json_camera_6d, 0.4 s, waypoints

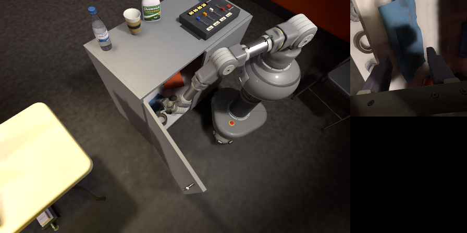R -99 -76 1146, -53 -12 84, -50 -76 -42, 60. Camera 1536, 5 -42 -90
{"arm": {"position": [-0.099, -0.076, 1.146], "rotation": [-0.685, 0.643, -0.343, -0.499, -0.757, -0.422], "gripper": 0.060}}

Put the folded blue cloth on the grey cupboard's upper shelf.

{"arm": {"position": [-0.074, -0.079, 1.088], "rotation": [-0.692, 0.639, -0.337, -0.582, -0.769, -0.264], "gripper": 0.060}}
